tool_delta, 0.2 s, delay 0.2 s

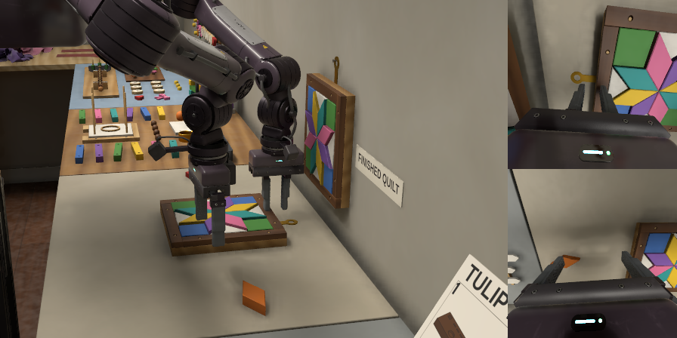R -74 488 1131, 1 100 0, -30 0 95, 110. L 51 557 1412, 0 100 0, -98 0 -22, 28. Base. Camera 600, 0 32 95, 100 -1 0

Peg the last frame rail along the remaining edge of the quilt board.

R500500500 L477516471501500500539 B500500500
